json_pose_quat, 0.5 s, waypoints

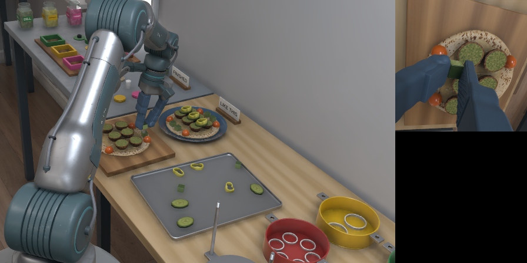R 571 294 88, -20 7 -98, -90 37 21, 15. Base. Camera -392 -594 868, 70 50 -52, 62 -78 9
{"arm": {"position": [0.571, 0.294, 0.088], "rotation": [0.067, 0.555, -0.825, -0.084], "gripper": 0.015}, "base": [0.000, 0.000, 0.000]}

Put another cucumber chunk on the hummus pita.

{"arm": {"position": [0.605, 0.339, 0.072], "rotation": [0.063, 0.574, -0.812, -0.088], "gripper": 0.011}}
